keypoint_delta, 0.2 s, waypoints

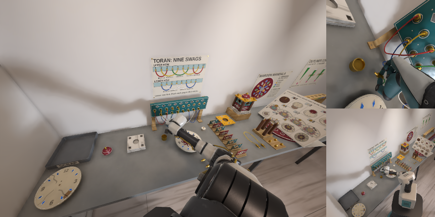R 70 651 618, 21 96 16, -62 1 79, 2, tips 18 34 106, 18 57 107, 6 45 63, -11 42 56, -22 42 51. Base. Head -45 35. Camera 717, 0 58 82, 100 0 0

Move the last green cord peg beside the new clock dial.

R490540509498500506502500498t500507497i501492496m500500500r500500500l501500500 B500500500
